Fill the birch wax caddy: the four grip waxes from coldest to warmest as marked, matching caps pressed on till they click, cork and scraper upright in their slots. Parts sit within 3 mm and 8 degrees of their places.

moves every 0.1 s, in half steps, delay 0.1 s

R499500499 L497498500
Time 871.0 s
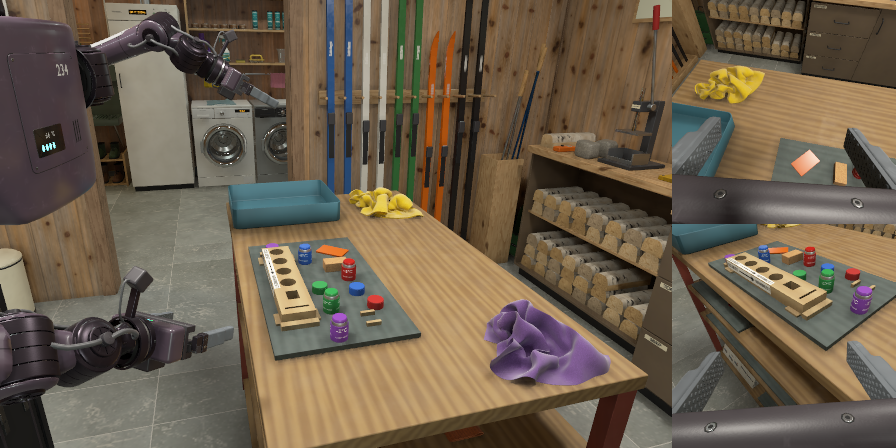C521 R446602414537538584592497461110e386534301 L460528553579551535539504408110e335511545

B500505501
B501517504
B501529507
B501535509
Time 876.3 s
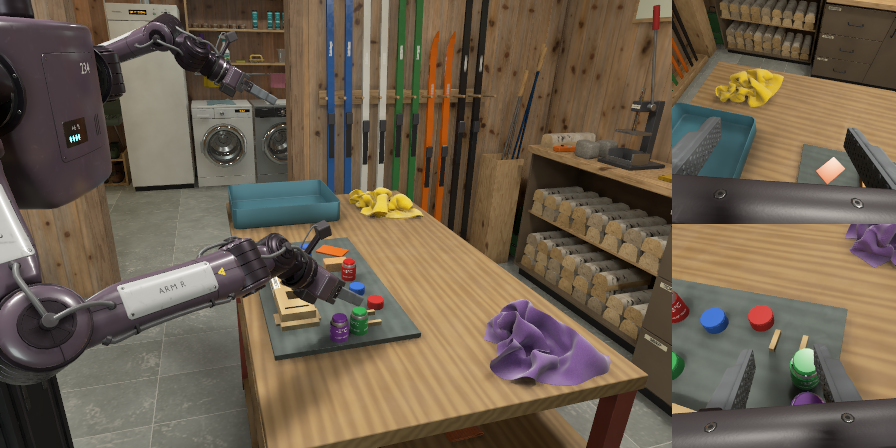C521 R510612455567560544555500417052e419569359 L457528571578551537541503409110e332511560

R521532484499516501500e500510524
R514542501e502510526
R510538505e505506520
R506526503e505504514
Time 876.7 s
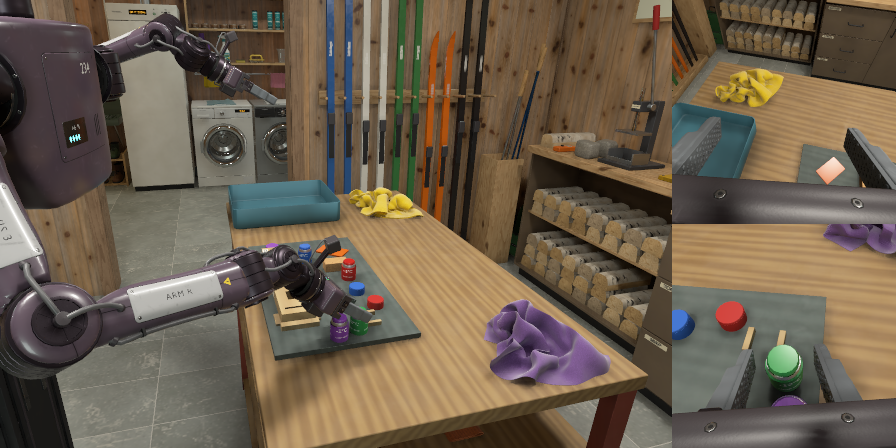C521 R515620452570561537547500412052e419571363 L457528571578551537541503409110e332511560

R501512499
hold
hold
R499498499500500500460
R499498499500500500460
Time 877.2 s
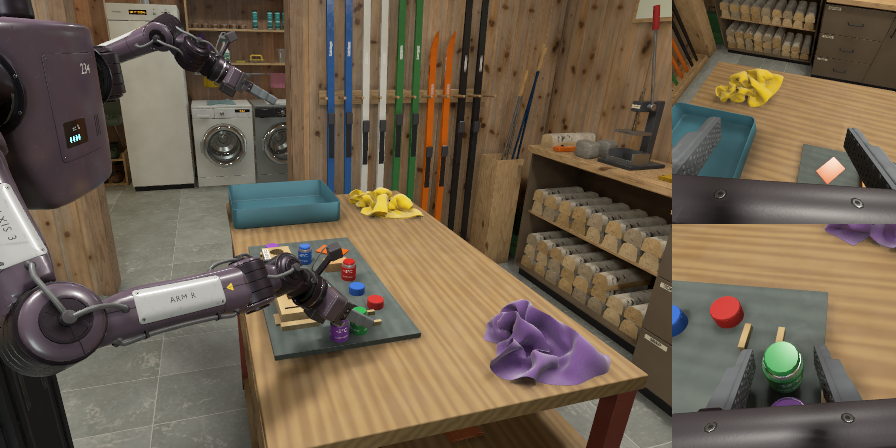C521 R515622453570561537547500412052e419571364 L457528571578551537541504409110e332511560

R499498499500500500460
hold
hold
R499498499500500500463
R499496499
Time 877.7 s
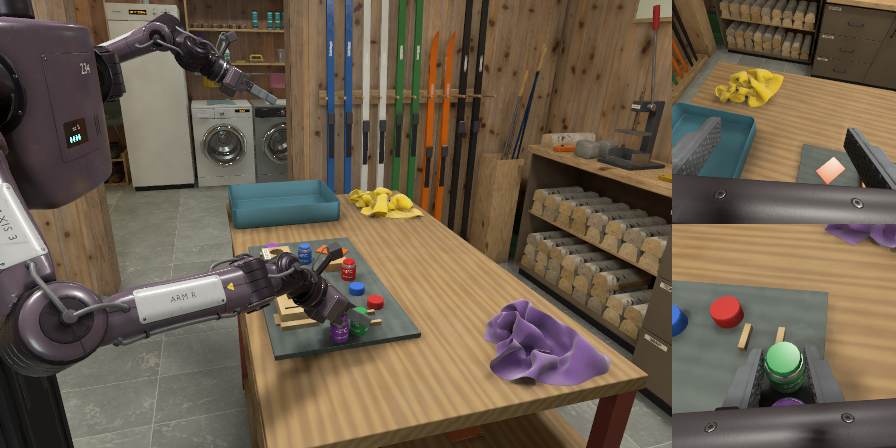C521 R516622453570561537547500412035e419571364 L457528571578551537541503409110e332511560

R499486499
R497474500
R490454509500496500500
R480442526500492500500
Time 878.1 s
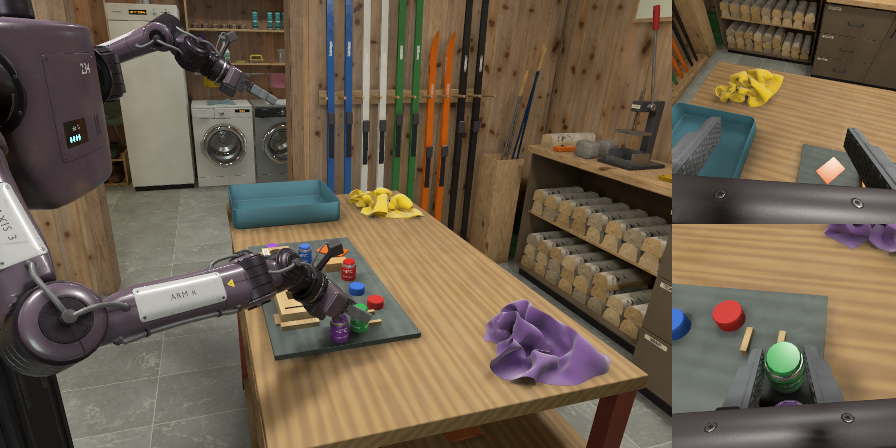C521 R516620453570561537547500412034e420571364 L457528571578551537541503409110e332511560

R465456551500486500500
R450478575499480501500
R444492587499476501500e507508537
R442496588500474503500e505508541
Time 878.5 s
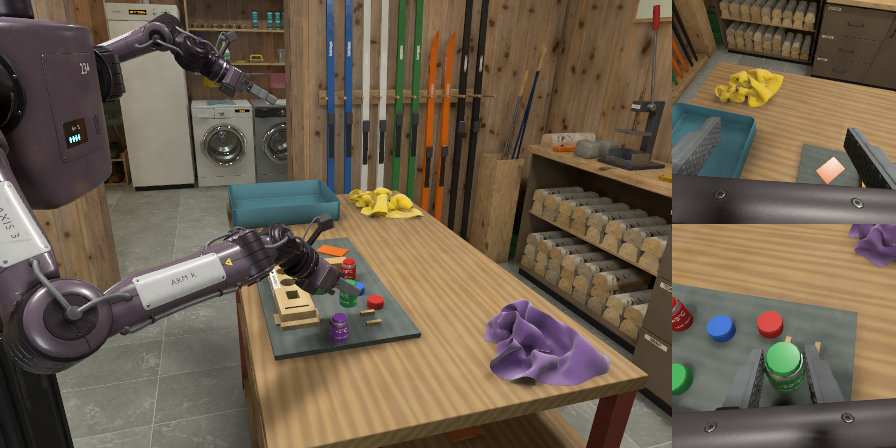C521 R508611464565562543556499417034e421570366 L457528571578551537541504409110e332511560

R441498586500474503500e508506541
R442498585499476501500e511504544
R442496585500476500500e511504547
R442496585501476501500e509502549
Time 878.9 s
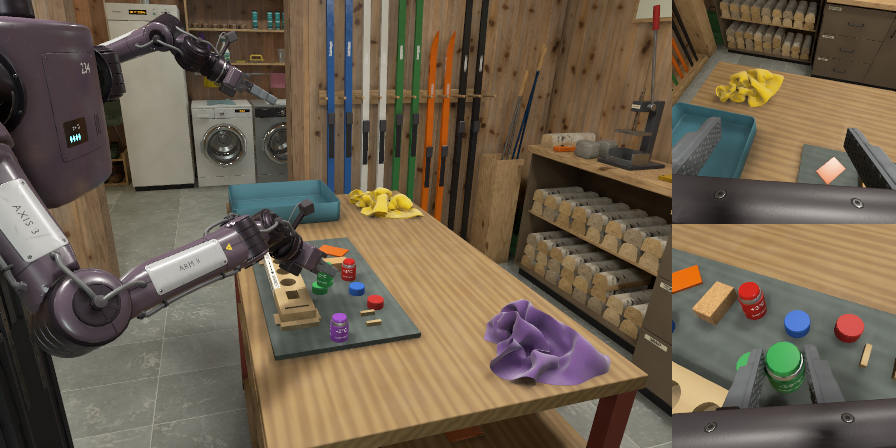C521 R496611484555564554571500429034e423572375 L457528572578551537541503409110e332511560

R442498585501474501500e509500551
R441498586501474499500e507498553
R441496584501476499500e506496554
R441494584501476499500e506494557
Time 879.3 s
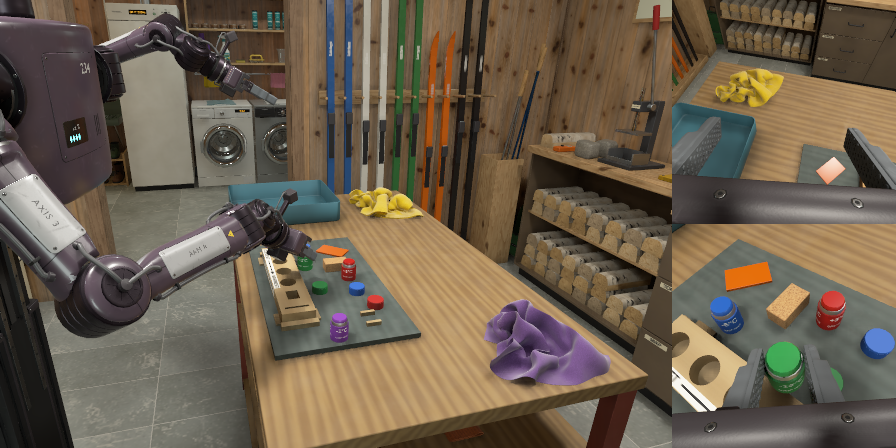C521 R483611504543563564583500444034e425572386 L457528572578551537541504409110e332511560

R441496584503476500500e506492560
R441496584504476499500e504490561
R447496575503478497500e503488560
R455498563501480499500
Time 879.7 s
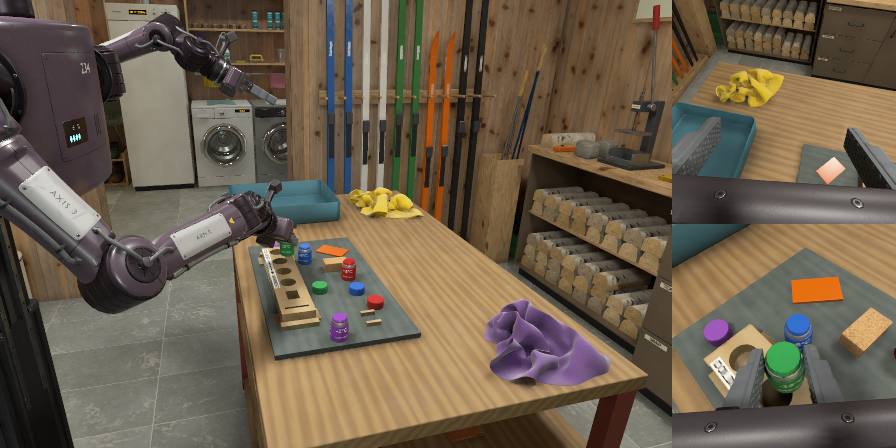C521 R471610523531562572592500460034e426570398 L457528572578551537541504409110e332511560

R470506538
R485512516501494501500
hold
R497500497501500499500
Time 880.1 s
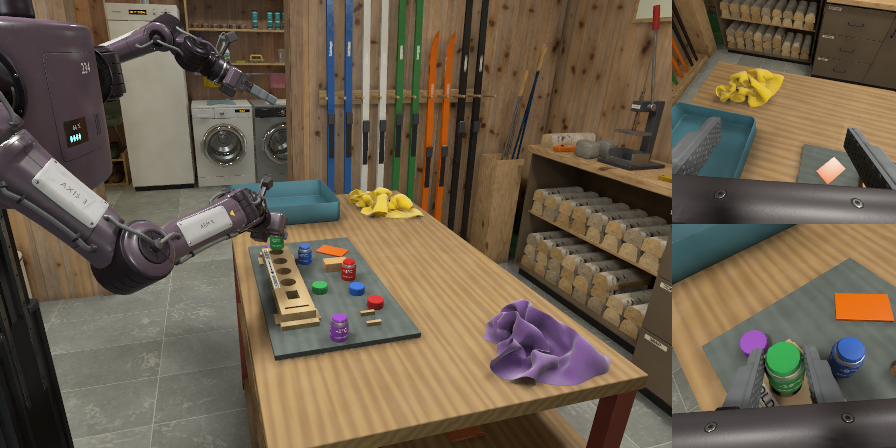C521 R464612534523562575595500470034e426569406 L457528572578551537541503409110e332511560

hold
hold
R497506497
R497514497
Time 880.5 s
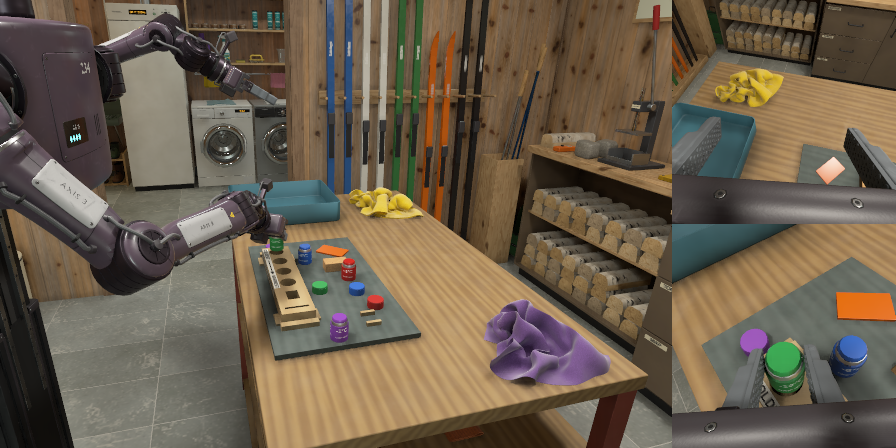C521 R464613533524561576595500470034e426569406 L457528571578551537541504409110e332511560

R497522497
R497524497
R497524497
R497522497
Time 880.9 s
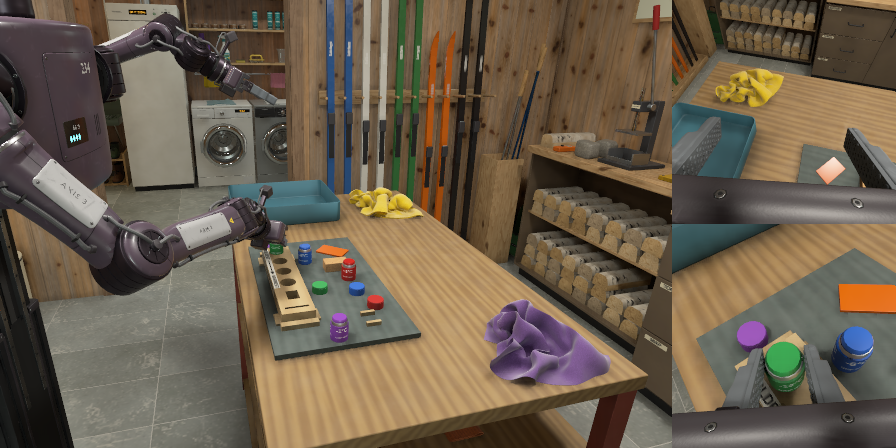C521 R464617533524561576595500470034e425569407 L457528572578551537541503409110e332511560

R497512497
hold
hold
R499502496499500501515
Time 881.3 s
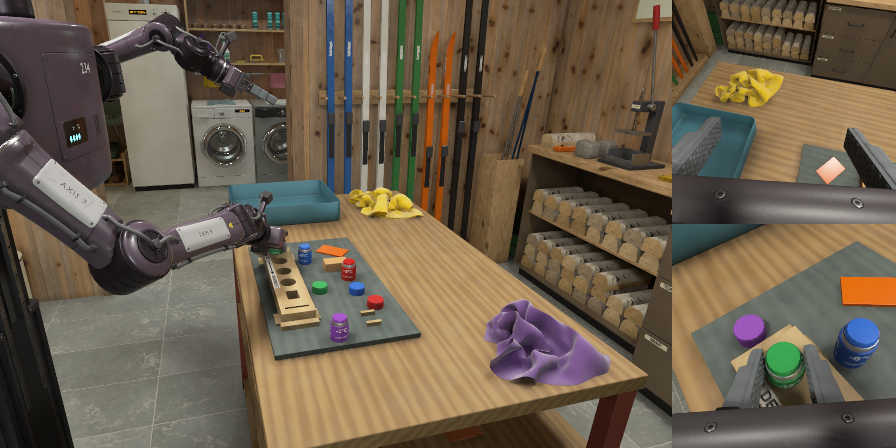C521 R464620533524561576595500470034e424569407 L457528571578551537541503409110e332511560

R499502496499500501511
hold
hold
R499496499
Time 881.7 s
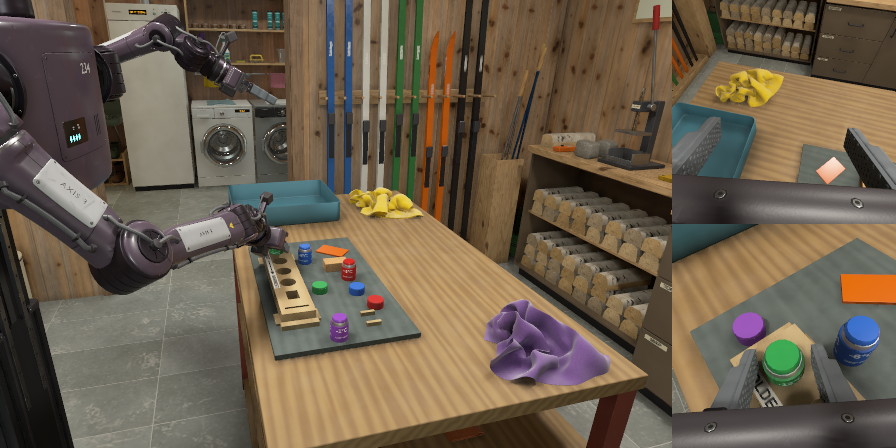C521 R464621533524561575595500470049e425569407 L457528572578551537541503409110e332511560

hold
hold
hold
R497492494 L500504494500502500496
R494482487 L502514490500506500500
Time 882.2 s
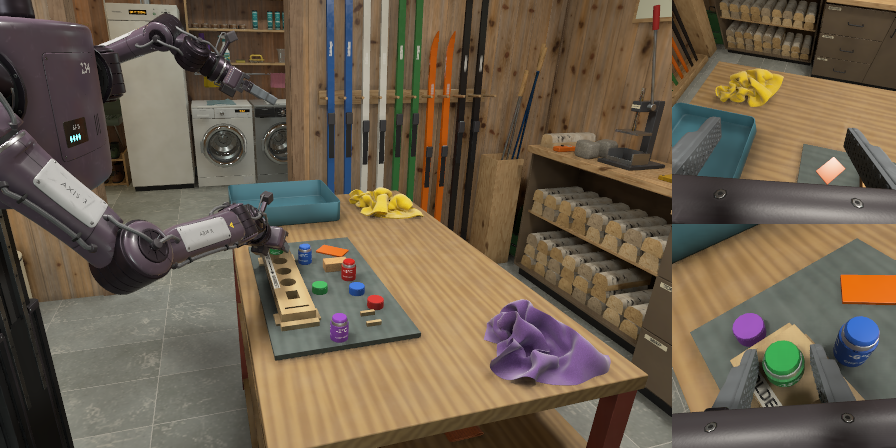C521 R464621533523561575595500470045e425569407 L457528571578551537541503409110e332511560

R494472467 L508532482500512503485
R497464440500504500500e497516443 L516552470500520506500
R504466418500508500500e491520425 L522570461500526506485
R512474403500512500500e490514415 L525582456498530507500
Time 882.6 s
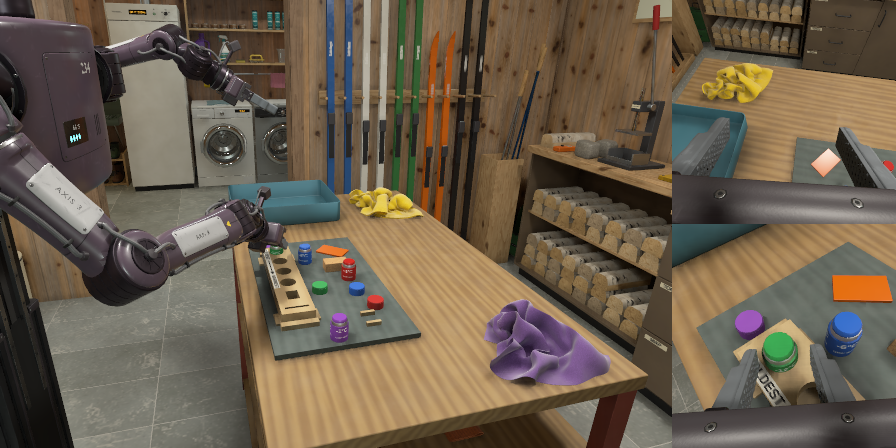C521 R463615526525561575595500469045e425571399 L459536568579553529532504405095e331511559

R518482395500514500500e489508410 L525588453498532507485
R519484393499514499500e484504411 L525592453498534507500
R519486393500514500500 L525592456498534507492
R519484393500514500500 L525590456498534507500
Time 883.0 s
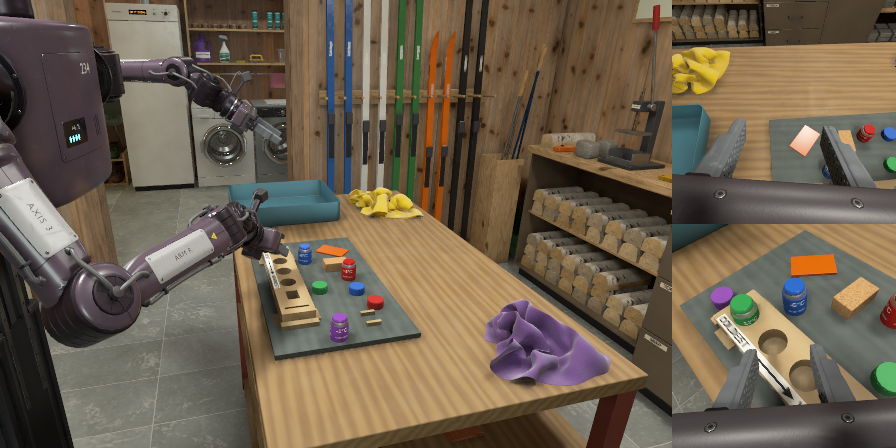C521 R467610504532562572591500459045e422573379 L465556558581558509509504400066e334511562

R518484392500514500500e491490454 L523590454500534506494e555500531
R518484392500514500500e471482418 L524590452500534503500e561504531
R518486389501514499500e469474415 L525588453499534501500e569504532
R519484390501514499500 L523588454497532500500
